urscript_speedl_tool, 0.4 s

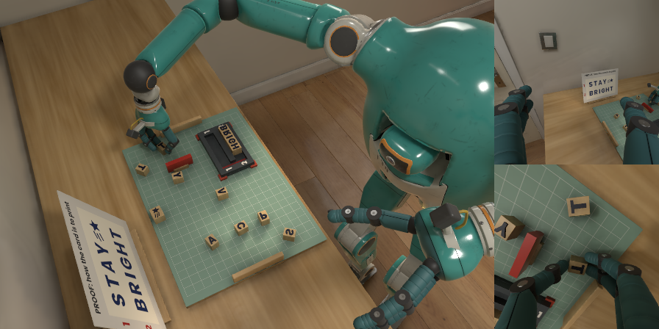R -268 869 756, -1 100 0, -88 -1 48, 23, tips 0 -21 145, 12 20 146, -12 20 147. L 105 522 245, -93 35 -10, -10 0 99, 126, tips 0 75 145, 12 -74 147, -12 -74 147. Base. Camera 904, -4 78 62, 100 5 0

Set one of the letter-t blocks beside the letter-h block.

speedl(in_tool([-0.003, -0.011, -0.042, 0.00, -0.01, -0.06]), a=5) # right
rq_move(255) # right
set_thumb([0.000, 0.038, -0.015]) # right
set_index([0.000, -0.030, -0.010]) # right
set_middle([0.000, -0.030, -0.010]) # right
speedl(in_tool([0.000, 0.000, 0.000, 0.00, 0.00, 0.00]), a=5) # left
rq_move(0) # left
set_thumb([0.000, 0.000, 0.000]) # left
set_index([0.000, 0.000, 0.000]) # left
set_middle([0.000, 0.000, 0.000]) # left
set_base([0.000, 0.000, 0.000])
